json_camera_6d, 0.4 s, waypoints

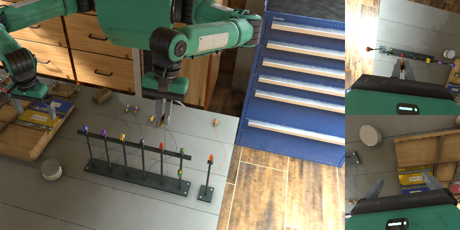R -461 -8 1176, -2 72 69, -98 -17 14, 110. L -26 10 934, -8 86 50, -97 -19 17, 12. Camera 957, 2 -72 -69
{"right": {"position": [-0.461, -0.008, 1.176], "rotation": [-0.219, 0.675, -0.705, -0.976, -0.166, 0.144], "gripper": 0.110}, "left": {"position": [-0.026, 0.010, 0.934], "rotation": [-0.242, 0.470, -0.849, -0.967, -0.187, 0.172], "gripper": 0.012}}

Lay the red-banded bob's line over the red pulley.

{"right": {"position": [-0.461, -0.008, 1.176], "rotation": [-0.219, 0.674, -0.706, -0.975, -0.166, 0.145], "gripper": 0.110}, "left": {"position": [-0.029, 0.015, 0.929], "rotation": [-0.247, 0.464, -0.851, -0.966, -0.189, 0.178], "gripper": 0.000}}
